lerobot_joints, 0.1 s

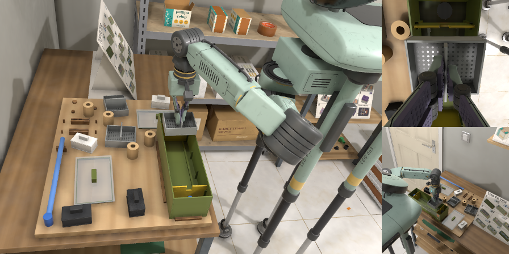R joints -73 109 64 132 -124 -97 26, 522 4 179, -6 0 -100, -100 1 6, 3. Torso joints 605. Base. Camera 730 754 779, -24 -74 -63, -97 18 16
{"j1.pos": -72.8, "j2.pos": 108.5, "j3.pos": 64.4, "j4.pos": 131.6, "j5.pos": -123.7, "j6.pos": -97.0, "j7.pos": 25.5, "grip.pos": 3, "t1.pos": 604.8, "forward.pos": 0.0, "left.pos": 0.0, "turn_left.pos": 0.0}

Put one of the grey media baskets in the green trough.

{"j1.pos": -72.6, "j2.pos": 108.1, "j3.pos": 64.9, "j4.pos": 132.3, "j5.pos": -123.4, "j6.pos": -96.5, "j7.pos": 24.9, "grip.pos": 0, "t1.pos": 604.8, "forward.pos": -0.2, "left.pos": 0.2, "turn_left.pos": 0.0}
